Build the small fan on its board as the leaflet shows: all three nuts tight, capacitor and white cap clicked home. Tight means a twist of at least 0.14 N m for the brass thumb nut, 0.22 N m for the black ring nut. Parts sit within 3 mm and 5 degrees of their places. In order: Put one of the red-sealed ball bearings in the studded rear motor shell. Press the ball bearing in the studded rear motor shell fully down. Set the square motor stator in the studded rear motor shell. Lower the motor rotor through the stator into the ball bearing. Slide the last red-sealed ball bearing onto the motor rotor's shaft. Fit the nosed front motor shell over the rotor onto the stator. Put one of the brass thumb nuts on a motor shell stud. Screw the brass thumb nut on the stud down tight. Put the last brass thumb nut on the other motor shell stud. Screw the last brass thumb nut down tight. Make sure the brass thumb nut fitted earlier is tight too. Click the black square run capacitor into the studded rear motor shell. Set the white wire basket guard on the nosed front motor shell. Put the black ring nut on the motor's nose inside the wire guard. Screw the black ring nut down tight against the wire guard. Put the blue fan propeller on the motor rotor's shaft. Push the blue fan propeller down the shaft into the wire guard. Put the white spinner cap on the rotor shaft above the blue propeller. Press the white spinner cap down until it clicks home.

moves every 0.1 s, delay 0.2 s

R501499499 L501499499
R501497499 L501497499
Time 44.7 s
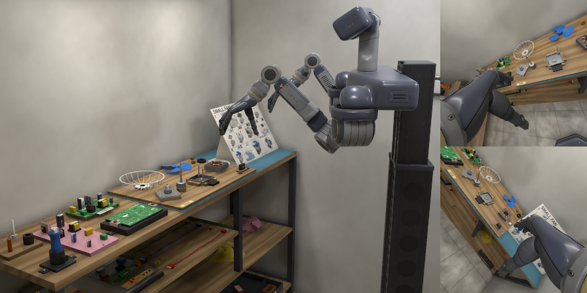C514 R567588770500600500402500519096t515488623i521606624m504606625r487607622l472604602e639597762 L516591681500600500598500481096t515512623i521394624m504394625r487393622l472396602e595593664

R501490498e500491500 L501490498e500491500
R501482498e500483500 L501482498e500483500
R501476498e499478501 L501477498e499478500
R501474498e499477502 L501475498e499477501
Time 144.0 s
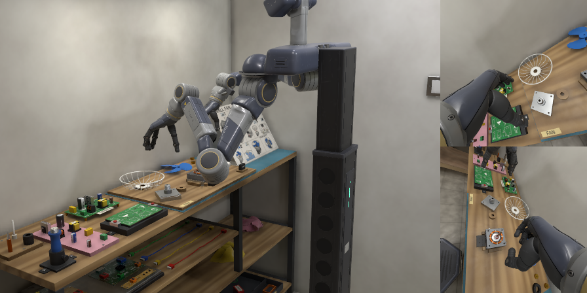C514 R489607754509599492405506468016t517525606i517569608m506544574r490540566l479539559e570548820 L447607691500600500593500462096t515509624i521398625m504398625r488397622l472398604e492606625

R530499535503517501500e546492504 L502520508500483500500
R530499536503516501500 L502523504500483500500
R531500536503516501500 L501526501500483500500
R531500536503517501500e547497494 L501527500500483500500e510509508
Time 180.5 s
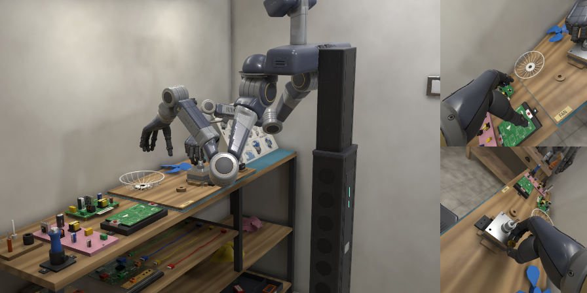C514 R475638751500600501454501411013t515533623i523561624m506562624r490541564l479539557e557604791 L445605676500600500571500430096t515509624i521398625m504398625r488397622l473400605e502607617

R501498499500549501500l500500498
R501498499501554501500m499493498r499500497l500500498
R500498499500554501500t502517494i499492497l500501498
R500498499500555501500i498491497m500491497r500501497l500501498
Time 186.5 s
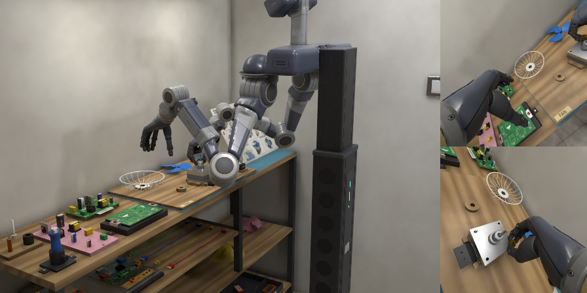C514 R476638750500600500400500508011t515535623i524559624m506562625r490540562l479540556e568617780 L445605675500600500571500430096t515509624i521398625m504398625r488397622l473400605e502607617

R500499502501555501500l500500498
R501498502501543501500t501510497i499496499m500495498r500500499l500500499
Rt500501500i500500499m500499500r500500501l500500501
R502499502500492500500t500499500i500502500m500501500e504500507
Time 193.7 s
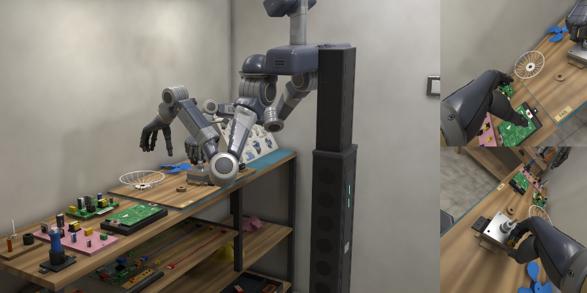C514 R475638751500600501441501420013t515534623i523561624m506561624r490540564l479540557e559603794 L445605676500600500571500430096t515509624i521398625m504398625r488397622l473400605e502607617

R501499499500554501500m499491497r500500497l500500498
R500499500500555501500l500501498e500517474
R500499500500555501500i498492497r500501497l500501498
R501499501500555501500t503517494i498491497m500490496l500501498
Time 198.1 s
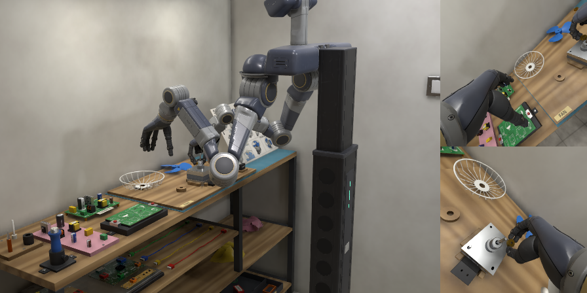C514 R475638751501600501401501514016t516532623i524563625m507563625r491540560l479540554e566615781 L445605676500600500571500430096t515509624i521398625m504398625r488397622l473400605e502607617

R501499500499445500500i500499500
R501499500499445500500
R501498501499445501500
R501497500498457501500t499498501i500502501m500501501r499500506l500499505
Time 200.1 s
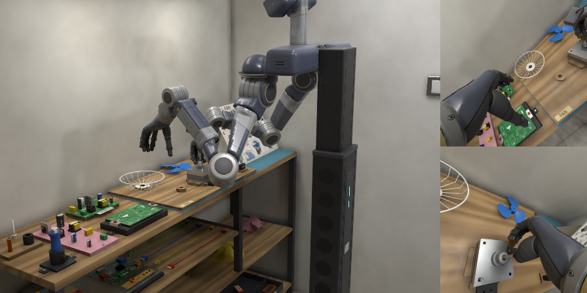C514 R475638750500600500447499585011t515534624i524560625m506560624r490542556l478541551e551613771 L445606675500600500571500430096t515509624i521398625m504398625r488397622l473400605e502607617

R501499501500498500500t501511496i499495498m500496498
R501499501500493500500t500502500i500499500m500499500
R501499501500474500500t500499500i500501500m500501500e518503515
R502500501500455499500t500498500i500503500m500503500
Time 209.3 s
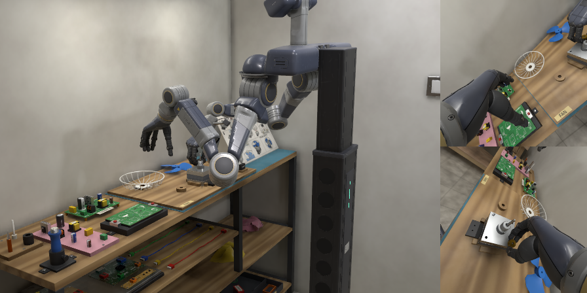C514 R475639751501600502433502426016t515532624i523563625m506564625r490542558l478540553e562601798 L445605676500600500571500430096t515509624i521398625m504398625r488397622l473400605e502607617

R501499499499510501500t501512497i500496499m500495498r500500504l501500503e506501502
R502500500500533500500t502520493i499493497m499492496r500500497l501501498
R502500499500545500500t502520493r500500497
R501499499500549501500i498492497m500491496r500500497l501500498
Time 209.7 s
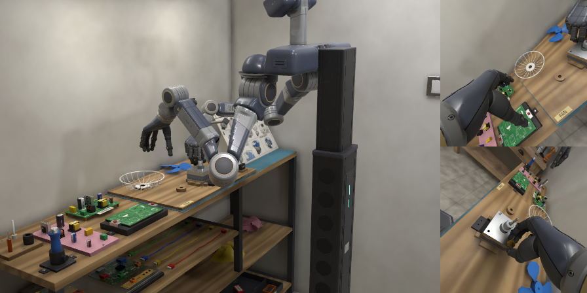C514 R475638751500600501440501420012t515534624i524561625m506561624r490541564l479539558e559597799 L445605676500600500571500430096t515509624i521398625m504398625r488397622l473400605e502607617

R501498499500550501500r500500497l500500498
R500499499500552501500m500490496l500500498
R500499499500554501500r500500497l500500498
R501498500500555502500
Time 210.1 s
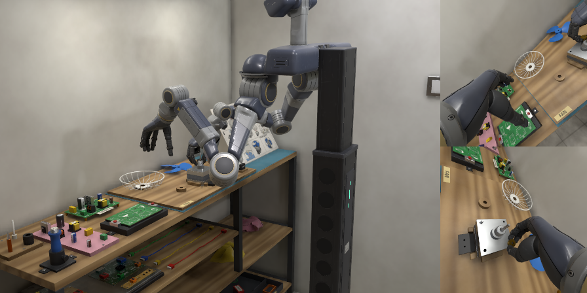C514 R475638751501600501402501481011t515535624i523561624m506561624r490541560l479540555e566605795 L445605676500600500571500430096t515509624i521398625m504398625r488397622l473400605e502607617

R500499500501555501500r500501498l500501498e469505471
R500499501501556501500
R501498501501550501500
R501498501501529501500t502519493m499492496r499501498l500501499
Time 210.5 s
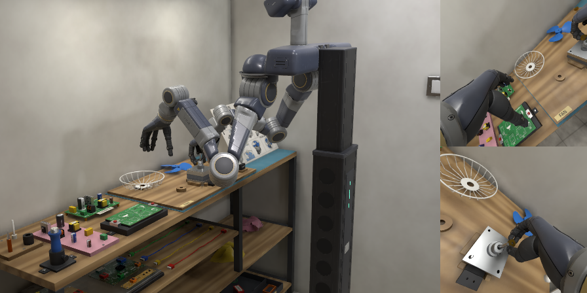C514 R475638750500600500426500568011t515535624i523561624m506560624r490541558l478540552e554612778 L445605675500600500571500430096t515509624i521398625m504398625r488397622l473400605e502607617

hold
R502498501500501500500
hold
hold
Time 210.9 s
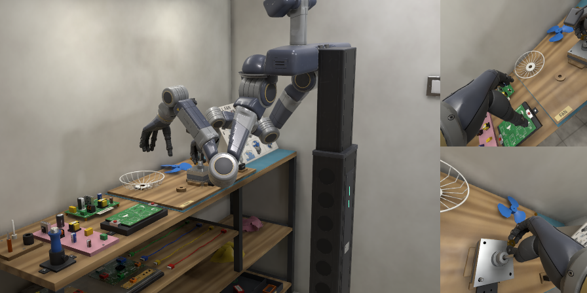C514 R475638750500600501446499584011t516535624i523561624m506560624r490542556l478541551e549611773 L445605675500600500571500430096t515509624i521398625m504398625r488397622l473400605e502607617

R501498501500498500500t501513496i499494499m500494498r500501500e499497504
R501498501500493500500t500504499i500498500m500498500r500501500
R501499501500475500500t500499500i500501500m500501500r500499500
R501499501500455500500t500498500i500503500m500502500r500499500e532505525
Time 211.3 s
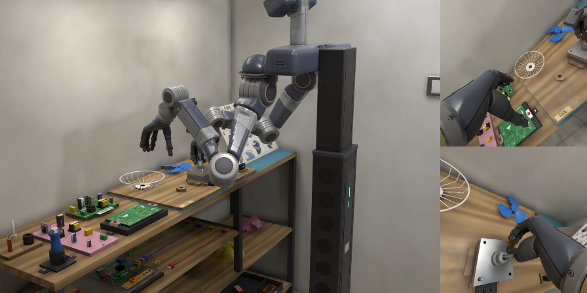C514 R475638750500600501443499582012t516534624i523561625m505560625r490543556l478541551e550610775 L445605675500600500571500430096t515509624i521398625m504398625r488397622l473400605e502607617

R502499501500447500500m500503499
R502500500500446500500i500501500e531496529
R501500499499445500500i500498500m500501500
R501499500499446500500m500499500
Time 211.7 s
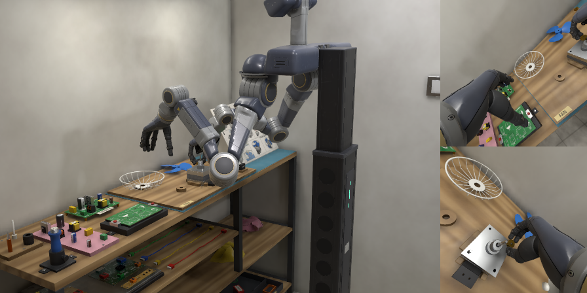C514 R475638751500600501405500532017t516531624i523564625m505563624r490542556l478541551e560612783 L445605676500600500571500430096t515509624i521398625m504398625r488397622l473400605e502607617

R501499500500448500500m500499500
R501500500500449500500
R501500500499450499500
R501499500499451499500t499500500i501500500m501502501r500500502l500499502
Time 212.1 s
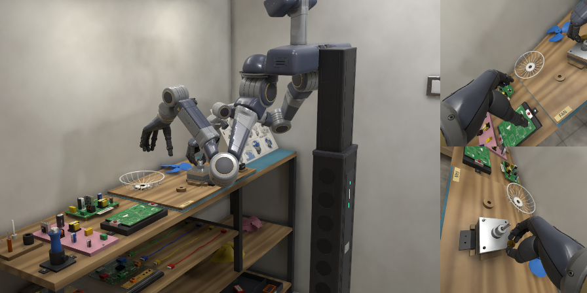C514 R475638751500600502417501445016t516531624i523562625m505563624r490542556l478541551e565602798 L445605676500600500571500430096t515509624i521398625m504398625r488397622l473400605e502607617

R501498499499465500500t499501500r500499510l501498508
R501498499498487501500t500509498i500496499m500498500r500499508l501498507
R502499499499512500500t501517495i498492498m500493498r500500502l501500502e508503502
R502500500500535500500t502521492i498491497m500491496r500500497l501500497
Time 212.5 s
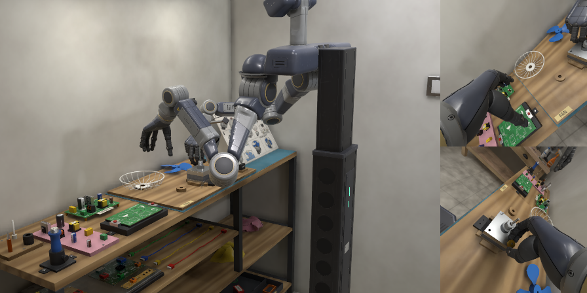C514 R475638751500600501453500412016t515532624i524561625m506564625r490540564l479539558e557596800 L445606676500600500571500430096t515509624i521398625m504398625r488397622l473400605e502607617

R501500499500546500500t503519493m500494497r500500497
R501499499500548501500t503519493i499490497m499492497r500500497l501500498
R500499499500548501500r500501497l500501498
R500499499500551501500i498490497m500492497l500500498
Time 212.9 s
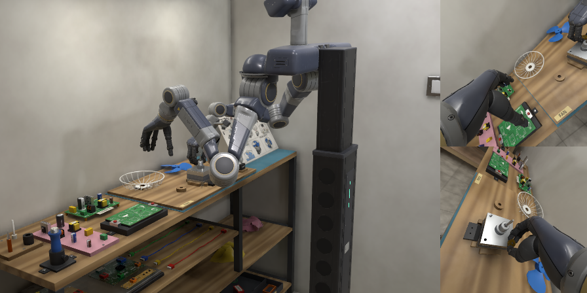C514 R476638751500600501411501455011t514535623i524560625m506562624r490541561l479539555e566602798 L445605676500600500571500430096t515509624i521398625m504398625r488397622l473400605e502607617

R500499499500553501500t504519493r500501497l500501498
R500499499501554500500t504518494i498491497m500494498l500501498e477512470
R500499500501555500500t504516494i498492497m500495498r500501498
R500499500501555501500t504515495l500501499e462499470
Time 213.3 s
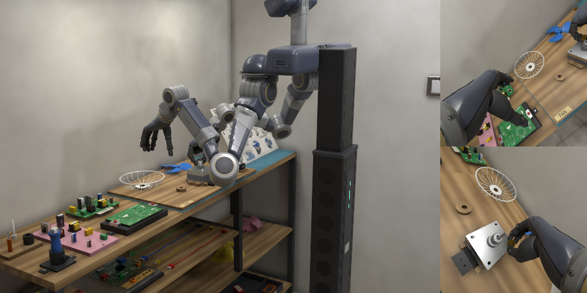C514 R475638750500600500402500522011t514535624i524560625m506561624r490542558l479540552e565610789 L445605676500600500571500430096t515509624i521398625m504398625r488397622l473400605e502607617

R501499500501549501500t503510497i499495498m500497499
R501499500501528500500t500503500i500498500m500499500
R501499501501502500500t499499500i500501500m500501500r500499501l500499501
R501499501500474500500t500498500i500502500m500502500e517502517
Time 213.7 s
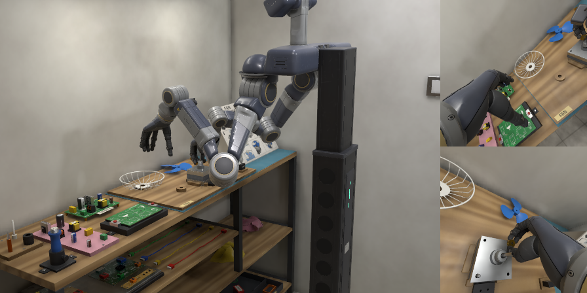C514 R475638750500600501444499583012t514534624i524560625m506561625r490542556l478542551e549610775 L445606675500600500571500430096t515509624i521398625m504398625r488397622l473400605e502607617

R502499501500454499500t500498500i500503500m500503500
R502500501500447499500e535500530
R502500500500445500500t500499499m500500499
R501499499500445500500t501498500i500501500m500499500r500500502l501500502
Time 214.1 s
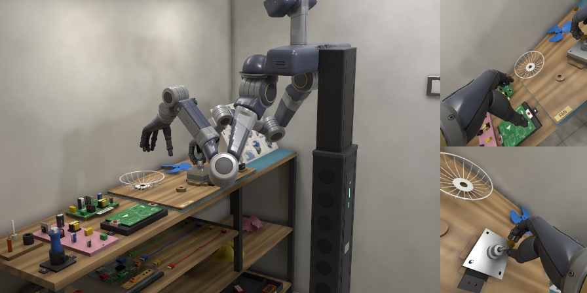C514 R475638751500600501413500549017t514531624i524563625m506564625r490541557l478541552e556611781 L445605676500600500571500430096t515509624i521398625m504398625r488397622l473400605e502607617

R501499499500446500500i500501500m500500501r500500504l501499504e511478532
R501500501500448500500m500501501r500499503
R501500501499449500500r500500502l500500503
R501499500499450499500r500500502l500500503
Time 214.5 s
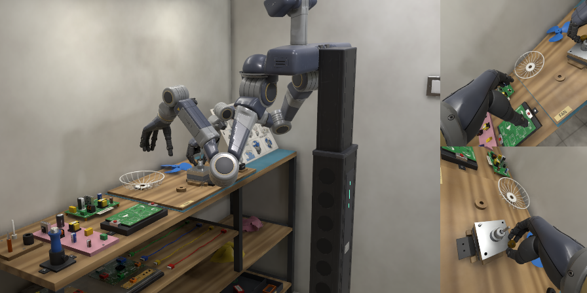C514 R475638750500600502408501460020t514529624i524564625m506564625r490541561l479540555e565602798 L445605675500600500571500430096t515509624i521398625m504398625r488397622l473400605e502607617

R501499500499451499500t501502500i499499500m500499500r500500505l500499504
R501498500499467500500
R500498499499490501500t501508498i499497499m500496499r500500501l501500500
R501499500500514501500t501515495i499493498m500493497r500500497l501500497
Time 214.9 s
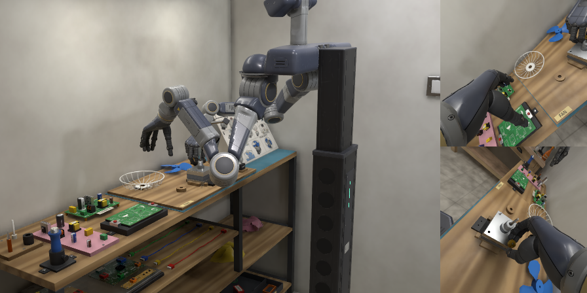C514 R475638751501600501449501414019t515530624i524564625m506564625r490540565l478539559e558595801 L445605676500600500571500430096t515509624i521398625m504398625r488397622l473400605e502607617

R502500500500535500500t502521493i499491497m500491496
R502500499500545500500r500500497l501500497
R502499499500547501500t503517494i499492498r500500497
R501499499500548501500m500492497l500500498
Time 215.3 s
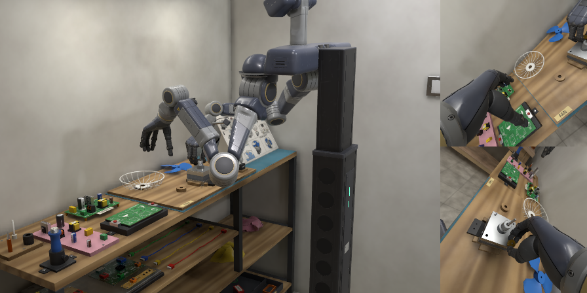C514 R475638751501600501420501440011t514535623i523561624m506561624r491540562l479539557e564598800 L445605676500600500571500430096t515509624i521398625m504398625r488397622l473400605e502607617

R500499499500549501500r499500497l500500498
R500499500500551501500t504517494l500500498e488519473
R500499500500553501500t505517494r500501497l500501498
R500499500501555500500e468507469
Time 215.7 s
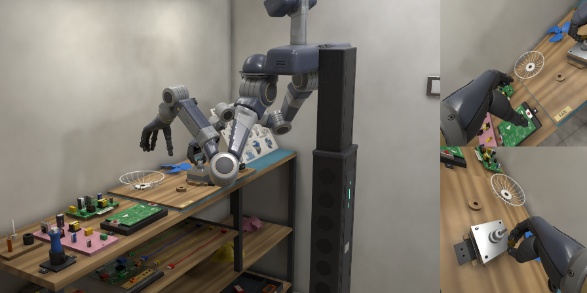C514 R475638750500600500400500500011t513535623i523560625m507561624r490540559l479539554e566606794 L445605676500600500571500430096t515509624i521398625m504398625r488397622l473400605e502607617

R501499501501555500500
R501499501501551500500t506517494m499491496r499501499l500501499
R501499501501532500500
R501498501501511500500
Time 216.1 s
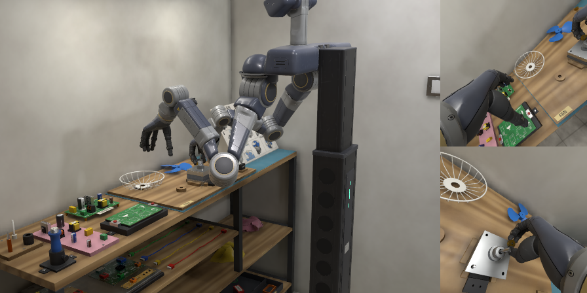C514 R475638750500600500431500573011t513535623i524560625m507561624r490541557l479540553e554610781 L445605675500600500571500430096t515509624i521398625m504398625r488397622l473400605e502607617

R502498501t509517494i498493497r500501499l500501499
Re497497502
hold
hold
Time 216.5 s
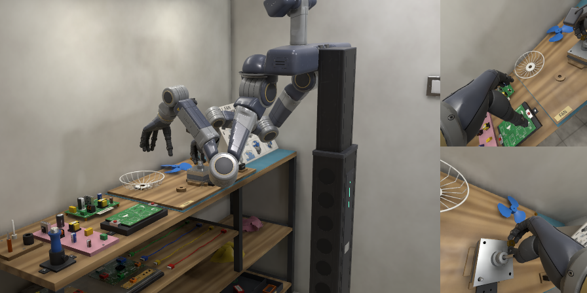C514 R475638750500600500446500584011t512535623i524560625m506561624r490542556l478542551e548609775 L445605675500600500571500430096t515509624i521398625m504398625r488397622l473400605e502607617

R501499501500499500500t507513496i499494498m500494498
R501499501500494501500t502504499i499498499m500498499
R501499501500475500500t500499500i500501500m500501500
R501499501500456500500t500498500i500502500m500502500e530502527
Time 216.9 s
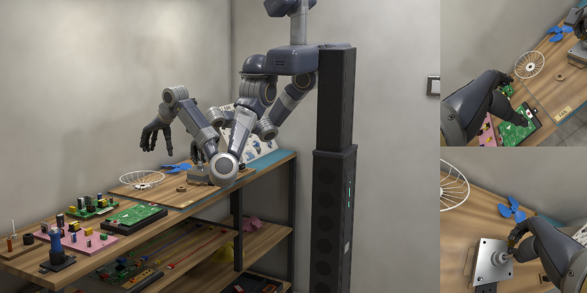C514 R475638750500600501442499582012t513534623i524560624m506561624r490542556l478542551e549609777 L445605675500600500571500430096t515509624i521398625m504398625r488397622l472400605e502607617

R502499500500447500500i500502500m500502500
R502500500500446500500e531494531
R501500499500446500500
R501499500499446500500
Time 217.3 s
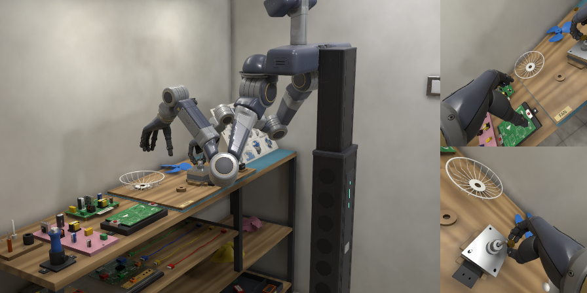C514 R475638751500600501405500531016t513531624i524563624m506563624r490542556l478542551e560610786 L445605676500600500571500430096t515509624i521398625m504398625r488397622l473400605e502607617

R501499500499448499500
R501499500499451499500
R501499500499453500500t500499500r500499502l500499501
R501499500499453500500
